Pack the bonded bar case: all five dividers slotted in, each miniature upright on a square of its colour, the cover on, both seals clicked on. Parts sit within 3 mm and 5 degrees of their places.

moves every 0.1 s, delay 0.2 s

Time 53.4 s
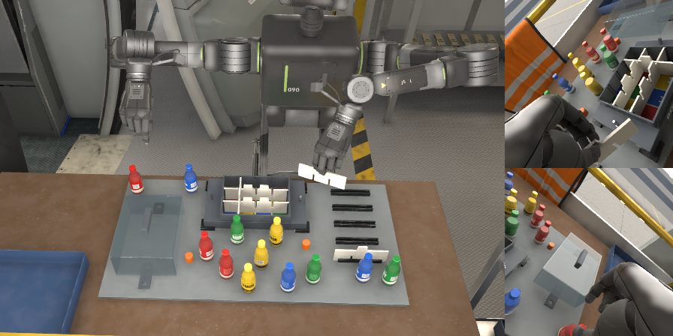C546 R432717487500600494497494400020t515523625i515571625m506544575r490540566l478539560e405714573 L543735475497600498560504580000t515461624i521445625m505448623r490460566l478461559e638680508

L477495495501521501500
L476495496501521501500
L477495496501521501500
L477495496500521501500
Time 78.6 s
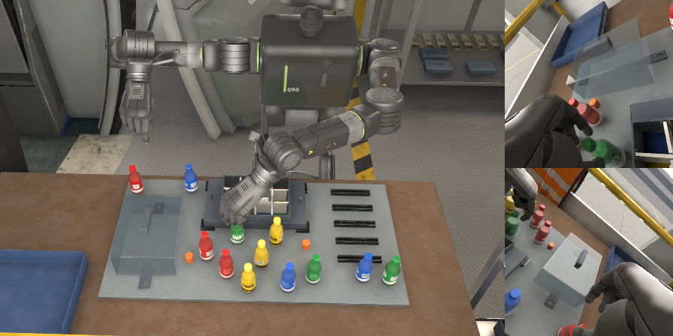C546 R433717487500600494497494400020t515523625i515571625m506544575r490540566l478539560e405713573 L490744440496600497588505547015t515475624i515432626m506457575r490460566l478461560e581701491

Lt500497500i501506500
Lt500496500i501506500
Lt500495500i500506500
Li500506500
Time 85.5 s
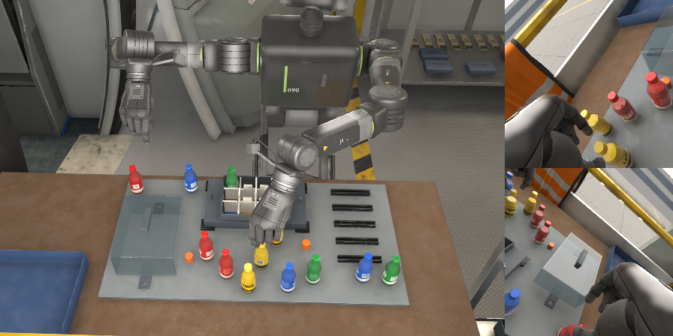C546 R433717487500600494497494400020t515523625i515571625m506544575r490540566l478539560e405714573 L505738421497600495553505585019t515477624i515429626m507457574r490460566l478461560e583699491

L501515500
L501509501
hold
hold
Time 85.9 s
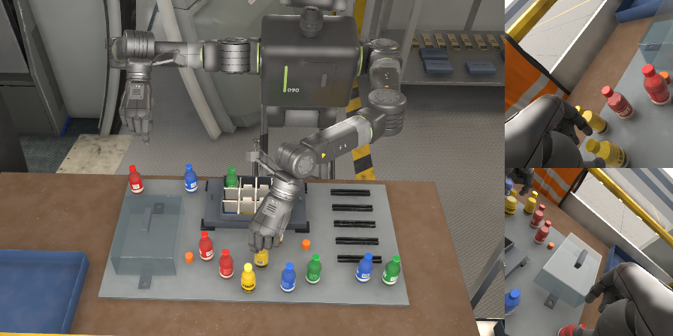C546 R433717487500600495497495400020t515523625i515571625m506544575r490540566l478539560e405714573 L505744421497600496553505585019t515477624i515429626m507457574r490460566l478461560e583703491

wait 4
L501498501
hold
hold
Lt500495500i500507500
hold
Lt500495500i501507500
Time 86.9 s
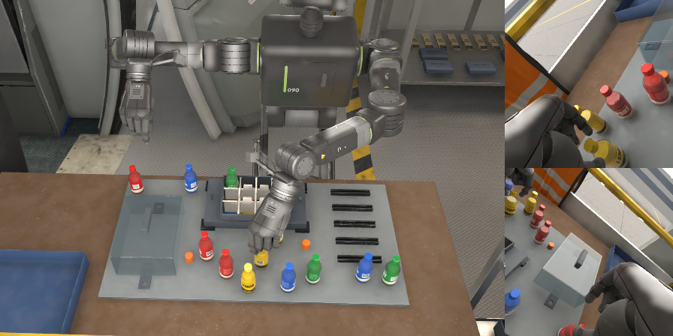C546 R433717487500600494497494400020t515523625i515571625m506544575r490540566l478539560e405714573 L505744421497600496553505585018t515476624i515430626m507457574r490460566l478461560e583703491

Lt500496500i501507500
Lt500496500i501507500
Lt500496500i501507500
Lt500496500i501507500
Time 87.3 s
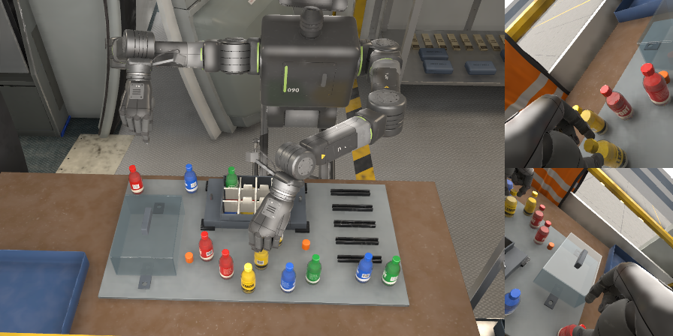C546 R433717487500600494497494400020t515523625i515571625m506544575r490540566l478539560e405714573 L504744421497600496553505585007t515470624i516440626m507457574r490460566l478461560e583703491

Lt500499500i500504499
Lt500494498i501508497m500500499r500500499l501499499
Lt501488496i502512495m500500497r500500497l501500497
Lt501485495i502514494l501500497
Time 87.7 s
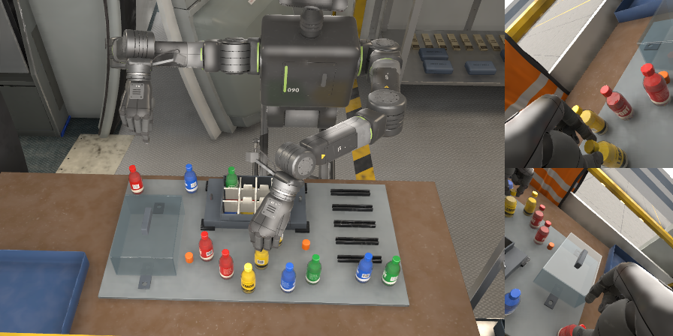C546 R433717487500600494497494400020t515523625i515571625m506544575r490540566l478539560e405714573 L504744421497600496553505585005t515470625i516443626m507457574r490460566l479461560e583703491

Li502513495m500500497r500500497l501500497
L502495501t501485496i503514495m500500497r500500497l501500497
L502488501t501486496m500500497r500500497
L501478507m500500497r500500497l500500498
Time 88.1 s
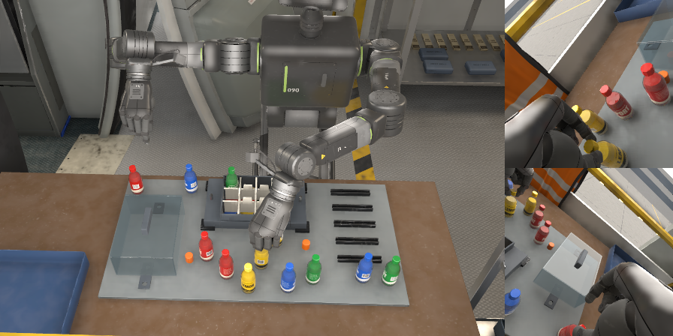C546 R433717487500600494497494400020t515523625i515571625m506544575r490540566l478539560e405714573 L505744421497600496553505585003t516468624i516444626m507456570r490460562l479461556e583703491

L498468517
L497465530i501515494m500500497r500499497l500499498e511475505
L495468541e515472506
L495475548m500500497l500499498e517474506
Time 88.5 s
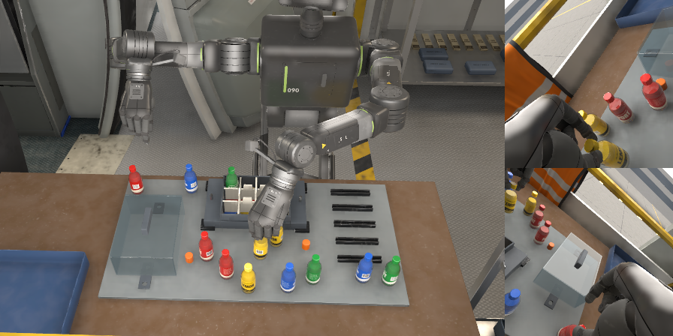C546 R432717487500600494497494400020t515523625i515571625m506544575r490540566l478539560e405714573 L504734426497600495553505585003t515468624i517443626m507456567r491460559l479461553e585696492

L494481552500500500500e512477506
L494484552m500499498r499499499l500499499
L494487553
L493489554
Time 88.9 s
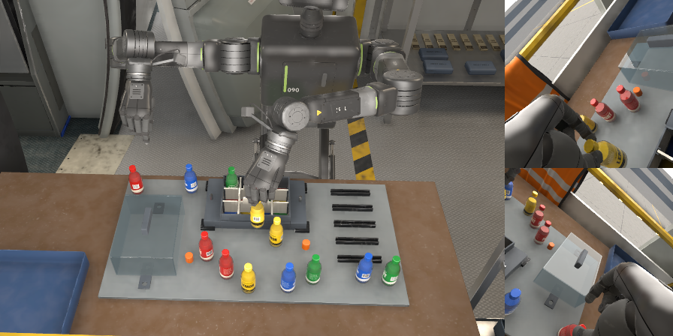C546 R433717487500600495497495400020t515523625i515571625m506544575r490540566l478539560e405714573 L501726446497600495553506585003t515468624i516444626m507456564r490459557l479459552e592687494

L494490554r500498499l500499499
L493492553e498482509
L494495551e495484508
L495500542e494489506
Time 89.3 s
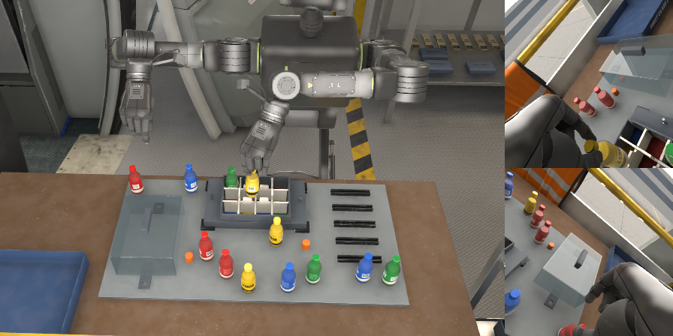C546 R433717487500600494497494400020t515523625i515571625m506544575r490540566l478539560e405714573 L498722467497600494553506585004t515468624i516444626m507455563r490457556l478458551e593680497

L497505528e495495503
L499506513
L500504505
hold
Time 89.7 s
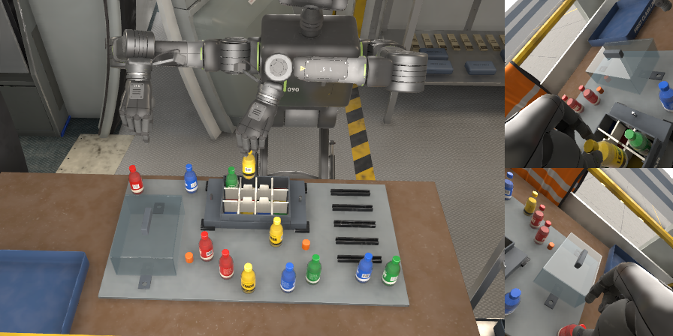C546 R433717487500600494497494400020t515523625i515571625m506544575r490540566l478539560e405713573 L496724479497600495553506585004t515468624i516444626m507455563r490457556l478458550e592677498

hold
hold
L501509500501500500500
L500521499502500500500
L500535499
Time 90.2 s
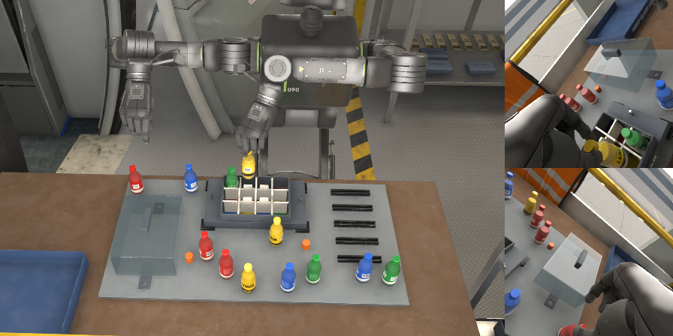C546 R433717487500600494497494400020t515523625i515571625m506544575r490540566l478539560e405713573 L496725479497600495553506585004t515468624i516444626m507455563r490457556l478458550e591678498

L500540499e495516493
L501535501
L501524501
L501510501500500500500
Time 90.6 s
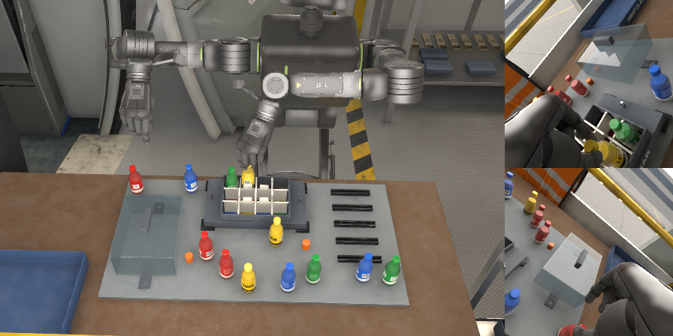C546 R432717487500600495497495400020t515523625i515571625m506544575r490540566l478539560e405714573 L496740478497600497553504585004t515468624i516444626m507455563r490457556l478458550e590684495

hold
hold
hold
L501499501500501500500t500493498i501507498
Lt499500500i500501500
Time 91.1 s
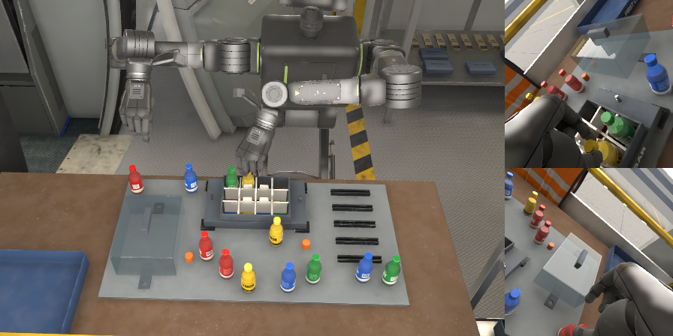C546 R433717487500600494497494400020t515523625i515571625m506544575r490540566l478539560e405714573 L496743478497600497553504585003t515468624i516444626m507455563r490457556l478458550e590685495

Lt500501500i500499500
L502498501500499500500t500501500i500499500
Lt500502500i500498500
L501496501t500502500i499497500
L501490500t500508500i499489499m500500502r500502504l500501503
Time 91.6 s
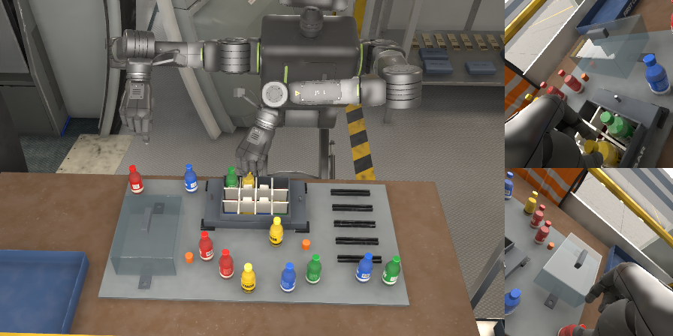C546 R433717487500600494497494400020t515523625i515571625m506544575r490540566l478539560e405714573 L496743478498600497553504585007t515470624i516442626m507455563r490457556l478458550e590685495

L504484498t500508500i499489499m500503504r500501503
L515484488t500505500m500501507r500502507l501502506
L527487476t500501500m500500504l500501503
L539492466t500499500m500500503r500500504e536503498
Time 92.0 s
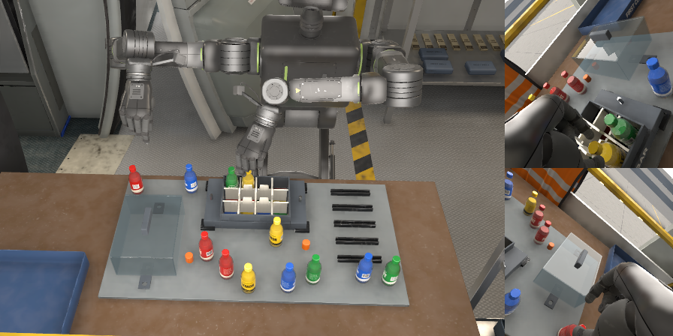C546 R432717487500600494497494400020t515523625i515571625m506544575r490540566l478539560e405714573 L498738477498600497553504585019t515478625i515431625m507457568r490459560l478460554e592684495

L544497461m500500502r500500502l500500502e538505499
L546500459499500500500r500500502
L545500459m499500502
L544499460m499500502r500500502l500500502
